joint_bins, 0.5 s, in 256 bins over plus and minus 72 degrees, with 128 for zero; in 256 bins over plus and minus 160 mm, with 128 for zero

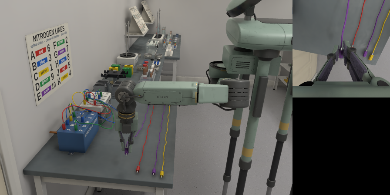R joints -94 107 92 99 66 82 74, 612 316 859, 5 -14 -99, -98 -21 -2, 12. Torso joints 596. Base. Camera 417 1201 1443, 12 -91 -38, -99 -14 1

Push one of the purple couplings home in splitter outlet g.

130 112 114 115 102 123 121 1 128 128 128 128
